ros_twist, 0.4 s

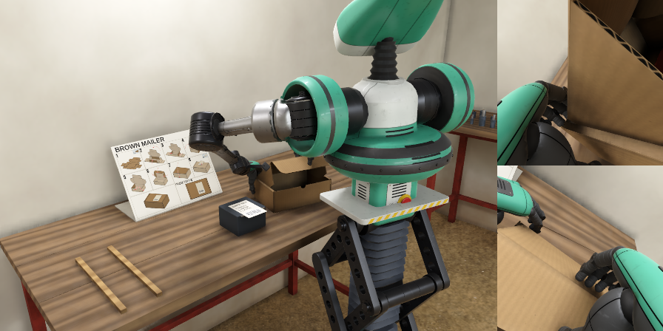R 434 -39 1032, 5 0 -100, 100 1 5, 60, tips 15 10 124, 21 84 125, 4 84 125, -12 85 122, -27 87 109. L 565 95 907, 24 -24 -94, -67 66 -34, 59, tips 15 -10 124, 21 -84 125, 4 -84 125, -13 -85 122, -27 -86 109. Base. Camera -859 766 1559, 86 -39 -34, -42 -91 -3

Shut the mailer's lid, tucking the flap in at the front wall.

right_twist: {linear: {x: 0.025, y: -0.001, z: -0.044}, angular: {x: 0.01, y: -0.57, z: 0.00}}
right_gripper: {position: 0.059}
right_thumb: {thumb_x: 0.000, thumb_y: 0.000, thumb_z: 0.000}
right_index: {index_x: 0.000, index_y: 0.000, index_z: 0.000}
right_middle: {middle_x: 0.000, middle_y: 0.000, middle_z: 0.000}
right_ring: {ring_x: 0.000, ring_y: 0.000, ring_z: 0.000}
right_little: {little_x: 0.000, little_y: 0.000, little_z: 0.000}
left_twist: {linear: {x: 0.000, y: 0.000, z: 0.000}, angular: {x: 0.00, y: 0.00, z: 0.00}}
left_gripper: {position: 0.060}
left_thumb: {thumb_x: 0.000, thumb_y: 0.000, thumb_z: 0.000}
left_index: {index_x: 0.000, index_y: 0.000, index_z: 0.000}
left_middle: {middle_x: 0.000, middle_y: 0.000, middle_z: 0.000}
left_ring: {ring_x: 0.000, ring_y: 0.000, ring_z: 0.000}
left_little: {little_x: 0.000, little_y: 0.000, little_z: 0.000}
cmd_vel: {linear: {x: 0.000, y: 0.000}, angular: {z: 0.000}}
